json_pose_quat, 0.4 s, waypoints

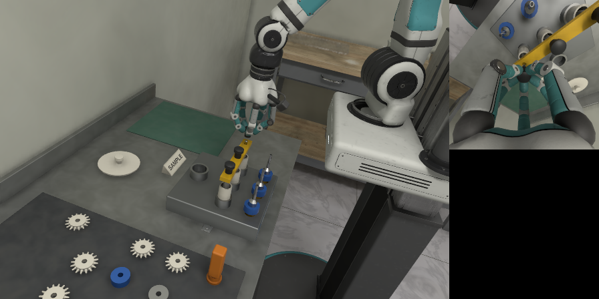R 367 85 203, 1 -1 -100, 100 -10 1, 18, tips 0 -17 145, 16 -5 145, 9 14 145, -10 14 146, -17 -5 145. Base. Camera 274 879 638, 15 -82 -54, -95 -27 15
{"arm": {"position": [0.367, 0.085, 0.203], "rotation": [0.007, 0.741, 0.672, 0.001], "gripper": 0.018, "thumb": [0.000, -0.017, 0.145], "index": [0.016, -0.005, 0.145], "middle": [0.009, 0.014, 0.145], "ring": [-0.010, 0.014, 0.146], "little": [-0.017, -0.005, 0.145]}, "base": [0.000, 0.000, 0.000]}

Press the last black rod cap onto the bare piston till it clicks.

{"arm": {"position": [0.367, 0.085, 0.193], "rotation": [0.013, 0.741, 0.672, 0.001], "gripper": 0.036, "thumb": [0.000, 0.017, 0.117], "index": [-0.029, 0.009, 0.098], "middle": [-0.018, -0.024, 0.097], "ring": [0.017, -0.026, 0.095], "little": [0.029, 0.009, 0.097]}}
